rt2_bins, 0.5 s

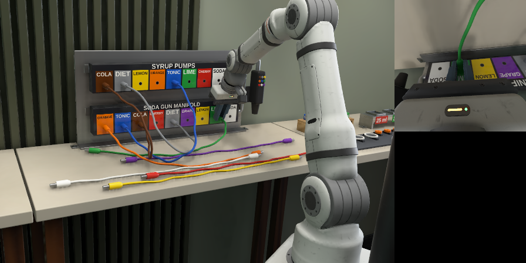R 558 -342 73, 40 -21 -89, 47 88 0, 14. Base. Camera -145 845 421, 53 -80 -28, -82 -57 5

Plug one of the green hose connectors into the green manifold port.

0 129 127 128 128 128 128 255 128 128 128
